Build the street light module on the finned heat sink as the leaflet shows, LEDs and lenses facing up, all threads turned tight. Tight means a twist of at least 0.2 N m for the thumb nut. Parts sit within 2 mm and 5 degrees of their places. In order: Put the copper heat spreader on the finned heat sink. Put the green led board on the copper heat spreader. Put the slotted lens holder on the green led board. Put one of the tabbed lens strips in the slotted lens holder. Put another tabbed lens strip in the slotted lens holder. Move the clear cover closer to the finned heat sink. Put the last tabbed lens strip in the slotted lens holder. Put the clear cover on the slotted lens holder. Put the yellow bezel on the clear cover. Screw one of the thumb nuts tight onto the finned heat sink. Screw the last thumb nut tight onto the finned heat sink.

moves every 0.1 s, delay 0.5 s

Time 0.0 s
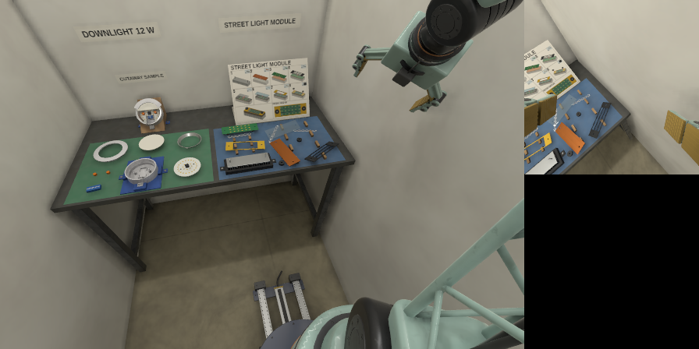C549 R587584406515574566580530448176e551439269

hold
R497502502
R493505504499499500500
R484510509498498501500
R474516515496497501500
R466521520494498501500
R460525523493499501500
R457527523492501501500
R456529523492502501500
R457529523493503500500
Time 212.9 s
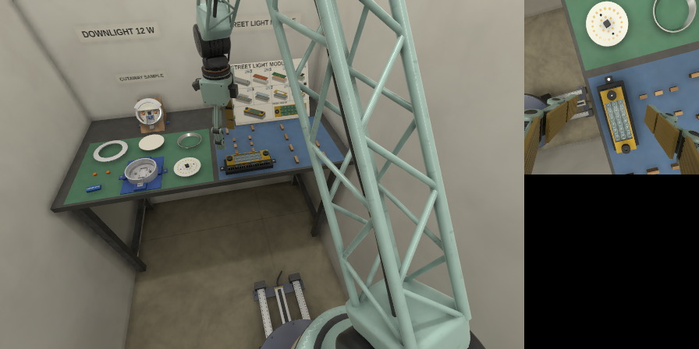C549 R461642427500600499518500598120e499479348

hold
hold
hold
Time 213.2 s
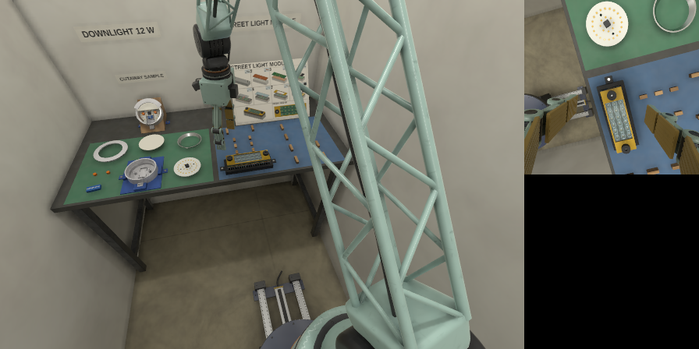C549 R461642427500600499518500598120e499479348

done
